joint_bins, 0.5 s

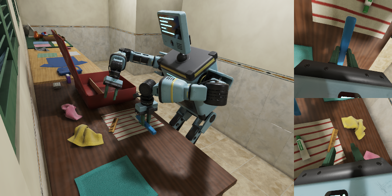R joints 133 37 -98 99 89 -49 -21, 615 -75 160, 43 49 -76, 90 -19 39, 48. L joints 141 39 -109 101 -75 82 148, 521 197 111, -1 -1 -100, -100 0 1, 23. Torso joints 357. Base. Camera 956 843 654, -50 -74 -45, -85 53 6

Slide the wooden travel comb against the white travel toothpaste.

132 127 126 123 159 112 84 111 128 128 128 128 128 128 128 48 127 128 128 128
